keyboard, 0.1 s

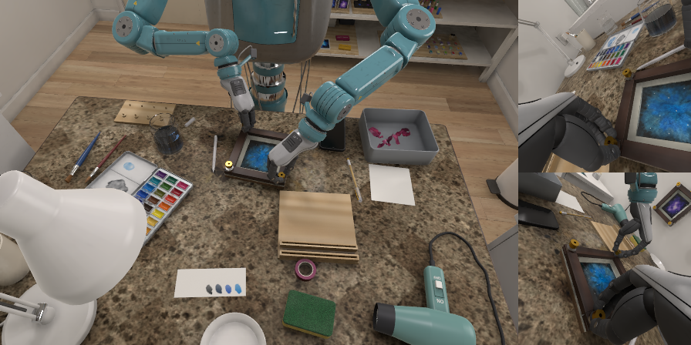R -42 624 649, 0 100 0, 37 0 -93, 9, tips 15 34 124, 23 58 124, 7 59 126. L 57 623 466, 1 100 0, 85 -1 52, 8, tips 16 -35 124, 24 -58 125, 6 -57 125. Base. Camera 672, 0 80 60, 100 0 0

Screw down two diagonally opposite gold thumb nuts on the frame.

R> e8 x9 L> e9 x8
